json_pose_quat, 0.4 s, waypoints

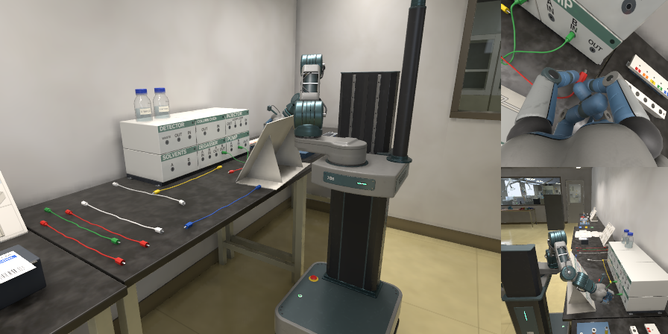R -227 -541 918, 20 -66 -72, -96 -1 -26, 0, tips 0 -26 160, 6 0 151, 0 -12 139, 23 0 98. Base. Camera 1209 359 1250, -78 -55 -29, -57 82 -2
{"arm": {"position": [-0.227, -0.541, 0.918], "rotation": [0.159, 0.625, -0.685, 0.338], "gripper": 0.000, "thumb": [0.000, -0.026, 0.160], "index": [0.006, 0.000, 0.151], "middle": [0.000, -0.012, 0.139], "ring": [0.023, 0.000, 0.098]}, "base": [0.000, 0.000, 0.000]}

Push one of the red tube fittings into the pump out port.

{"arm": {"position": [-0.220, -0.585, 0.879], "rotation": [0.165, 0.618, -0.692, 0.333], "thumb": [0.000, 0.004, 0.145], "index": [-0.009, 0.000, 0.139], "middle": [0.000, -0.006, 0.144]}}
